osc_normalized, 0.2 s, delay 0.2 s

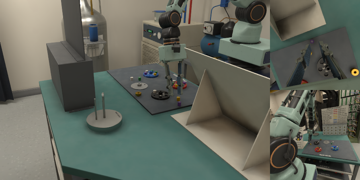R 540 121 70, 4 29 -96, 99 -11 0, 29. Base. Camera 1083 847 470, -40 -82 -41, -90 44 0

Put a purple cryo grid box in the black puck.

[0.000, 0.009, -0.010, 0.000, 0.000, 0.000, 0.58, 0.000, 0.000, 0.000]
